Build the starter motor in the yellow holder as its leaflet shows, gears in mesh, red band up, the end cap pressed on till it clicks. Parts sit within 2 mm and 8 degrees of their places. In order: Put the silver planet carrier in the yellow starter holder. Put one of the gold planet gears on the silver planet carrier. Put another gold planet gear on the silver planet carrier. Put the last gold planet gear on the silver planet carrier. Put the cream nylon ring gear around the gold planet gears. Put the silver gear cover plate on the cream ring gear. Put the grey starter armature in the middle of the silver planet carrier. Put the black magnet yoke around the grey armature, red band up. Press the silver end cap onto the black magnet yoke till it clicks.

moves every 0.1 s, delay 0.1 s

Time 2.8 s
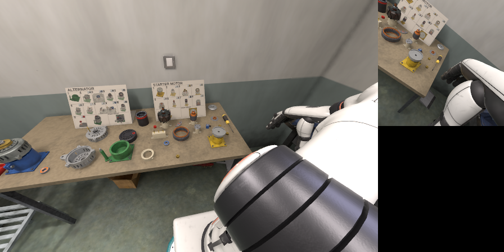C541 R601598340501600501482500598136t521485675i530648677m506649678r482650673l460647646e522535256

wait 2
Ri501500500m501500500r500485502l500497502
Ri503500500m502500500r501441491l502469509
Rm503500500r502416458l509424494
Ri503501500r503429424l511414454
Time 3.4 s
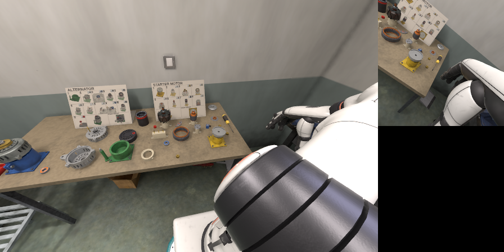C541 R601598340501600501482500598136t521485675i532648677m508649678r483589661l464609655e522535256

Rr501468434l507445436
Rr501494465l501486451
Rl499502478
Ri500499500r501500498l501501492
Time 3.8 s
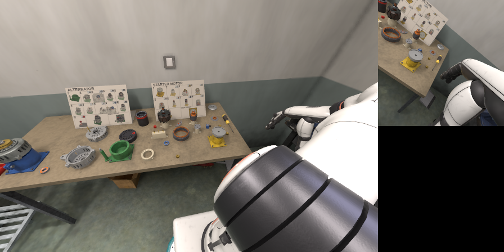C541 R601597340501600501482500598136t521484675i534648677m509649678r485556595l469555589e522535256

R496502503500501500500t500506502i500494501m500494500l501500495
R490504509500502500500t500511502i500489501m500488500l501500498
R481508517500504500500t500511501i500493499m500488500
R472512526500505500500t500511500m500488500
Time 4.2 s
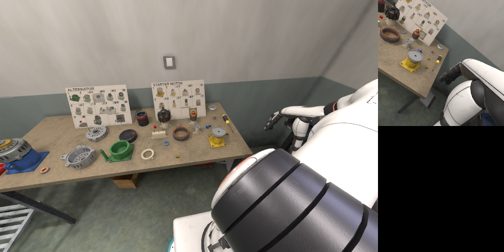C541 R596600344500600500485500599121t522494677i534635679m509638678r486557594l470555585e521535254

R465516531500506500500t500509499i500494498m500488500
R463517533501507499500t500511500i500489500m500488500
R463516534502508499500t500512500i500488500m500488500
R462516534502508500500t500512500i500487500m500488500
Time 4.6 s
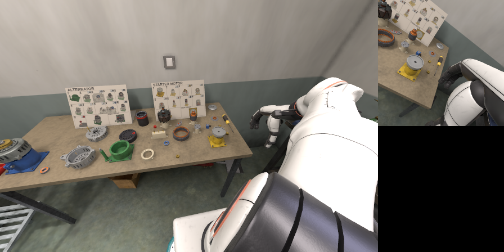C541 R579608360500600499497501600092t522510677i533623678m509622678r486557594l470555585e521536247

R463517534502508500500t500510500i500488500m500488500
R463517533502507500500t500510500i500488500m500488500
R462517534502507500500t500510500i500495500m500495500
R462517534502508500500t500508500i500495500m500496500
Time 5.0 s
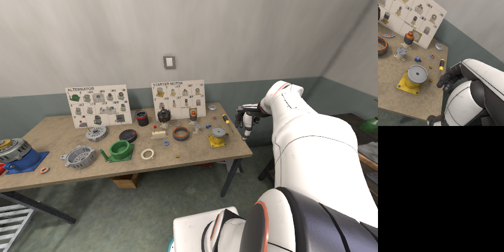C541 R565614372500600498507502600068t522521677i533611678m509609678r486557594l470555585e527536246

R463517534502508500500t500501500m500498500r500501499
R463516534502507500500t500509499i500492500m500492499r500501497l501501497
R462517535502507500500t500499500i500499500m500499500r500501500l501500500
R463517534502507500500t500508499i500496499m500497499r500500499l500500499
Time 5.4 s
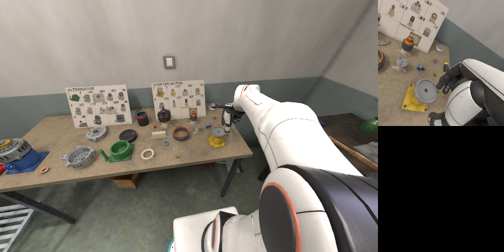C541 R549622387501600499519501598056t522528676i533605678m509604677r486557592l470556583e533534255

R463517534502507500500t500498500i500502500m500503500r500500501l500500501
R462517534502508500500r500500501
R463516534501508500500
R464516534501507500500
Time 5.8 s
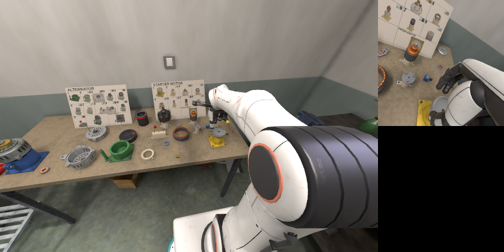C541 R531630403501600499531501595059t522526676i533607678m509607677r486557594l470556584e533534271

R464517534502507501500
R465516532502507501500
R471513526501506500500
R480509519501504500500
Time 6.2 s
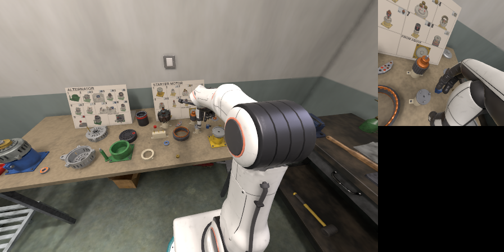C541 R517637416500600499541501591060t522526676i533607678m509607677r486557594l470556584e529538287

R490505510
R496501503
hold
hold
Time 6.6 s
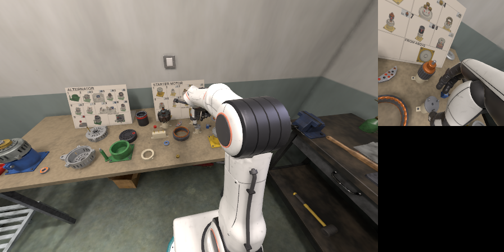C541 R515638418500600500541500591060t522526676i533607678m509607677r486557594l470556584e528539290

hold
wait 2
R502498499
hold
hold
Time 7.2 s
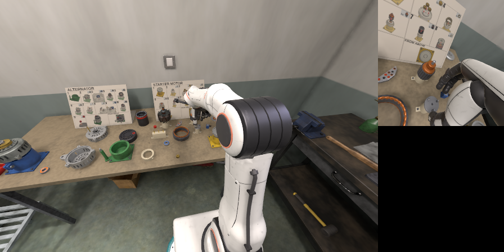C541 R516637418500600500541500591060t522526676i533607678m509607677r486557594l470556584e528539290

hold
R500503498500501500500
R500509498
R500516498
R500518498501500500500
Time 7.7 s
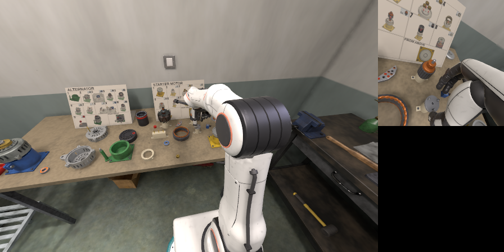C541 R516641417500600500542500591060t522526676i533607678m509607677r486557594l470556584e528539291

R500516498
R501512499
R501506500
hold
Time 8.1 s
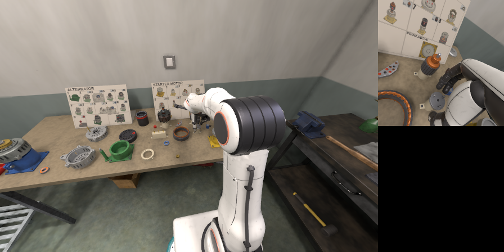C541 R516647417500600500542500591060t522526676i533607678m509607677r486557594l470556584e527540293

hold
Rt500502500i500497500m500498500
Rt500508500i500492500m500492500
Rt500511500i500488500m500489500
R500498499t500511500i500488500m500489500
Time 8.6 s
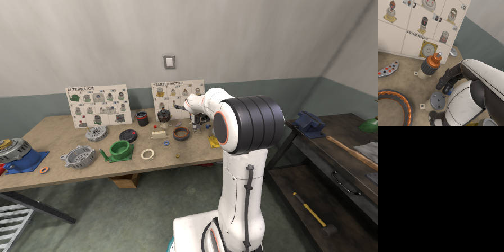C541 R516647417500600501542499591050t522531676i534602678m509602677r486557594l470556584e527540293

Rt500505500i500489500m500489500
Rt500500499i500500499m500502500r500500499
Rt501506498i499499498m500502499r500500496l501500497
Rt501512497i499498498m500500498
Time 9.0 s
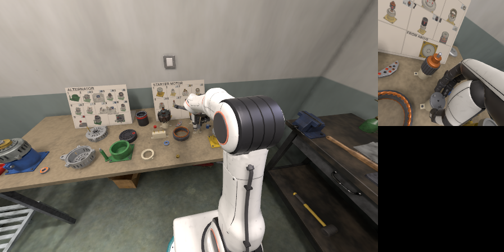C541 R515647417500600501542499591042t521533676i534596678m509596678r486557593l470556584e527540293

Ri499495499r500500496l501501496
Ri499493499m500495499r500500496l501501496
Ri499492499r500500496
Rt501510499r500501496l500501497
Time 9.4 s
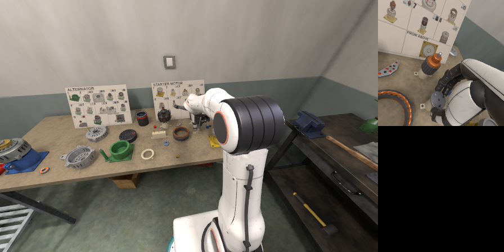C541 R515647417500600501542500591039t521536676i534597678m509596677r486557587l470557578e527540293

Rr500501496l500501497
R501499499
Rr499501496l500501497
R501498499
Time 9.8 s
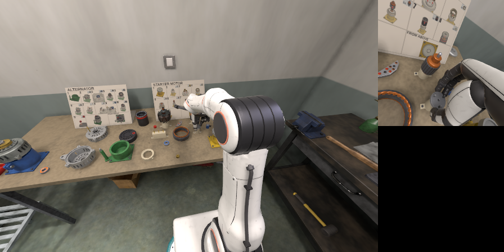C541 R515647417500600501542499591039t521536677i534596678m509596677r486558584l470558576e527540293

R501493499r499501497l500501497
R500486499
R500475499r500502498
R501467499
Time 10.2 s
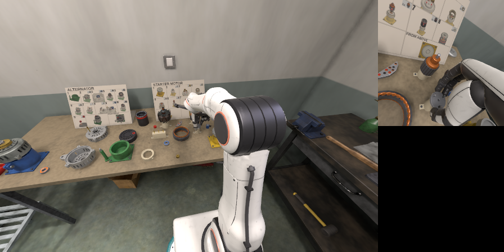C541 R515643417500600501542499591039t521536677i534596678m509596677r486559580l469559573e528539291

R506463496500502500500
R512463492500504500500
R522467484500508500500
R532472477499511500500
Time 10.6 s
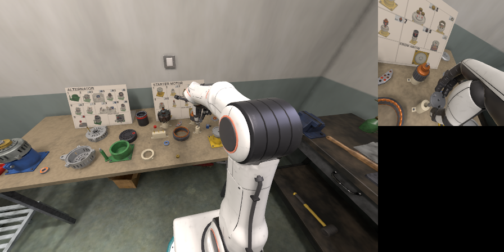C541 R519628415500600501546499589039t521536677i534596678m509596677r486560579l469559572e530537283

R538474473499513500500
R539478472499513500500
R540484471499514500500
R539490472499514499500
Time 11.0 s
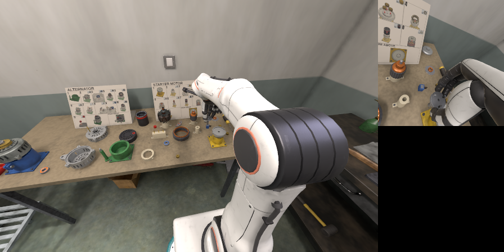C541 R535618404499600501562500579039t521536677i534596678m509596677r486560579l469559572e533535272

R534498476499512499500
R526505481499509499500
R515511489499505499500
R505512496499502499500
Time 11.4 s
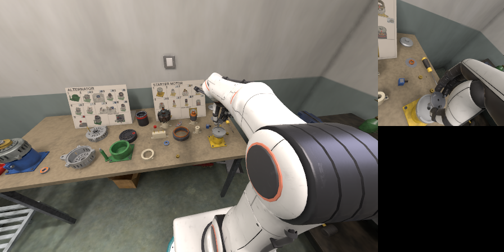C541 R548618395499600501574500568039t521536677i534596678m509596677r486560579l469559572e534534266

R500508499
hold
hold
R501499500
